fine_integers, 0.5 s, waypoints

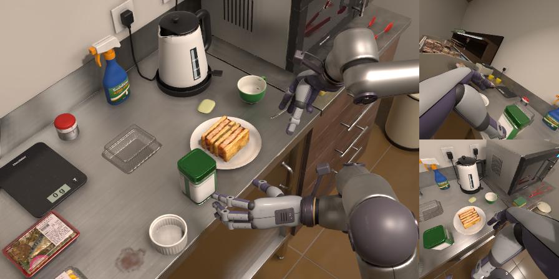R 497 -53 247, 11 49 -86, 60 -73 -33, 101, tips 16 -8 137, 28 110 138, 5 110 138, -11 31 89. L 487 136 161, 91 -10 -40, -20 -96 -21, 97, tips 17 5 137, 28 -108 138, 5 -109 138, -17 -110 134. Camera 71 630 1045, 48 -48 -74, -73 -68 -3
49677,-5332,24703,-25390,-8098,-3674,10114,1649,-773,13702,2791,10995,13783,550,10987,13785,-1089,3077,8852,48652,13554,16089,-25341,4368,-16900,9742,1658,536,13688,2775,-10840,13848,550,-10873,13784,-1708,-10977,13378

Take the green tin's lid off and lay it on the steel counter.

57472,2576,20315,-22885,-14632,-3479,10097,1662,-713,13687,2789,10988,13734,550,11010,13784,-1092,3042,8837,56918,10535,9756,-24133,164,-20300,9793,1671,583,13679,2755,-10835,13851,550,-10875,13782,-1751,-10951,13382
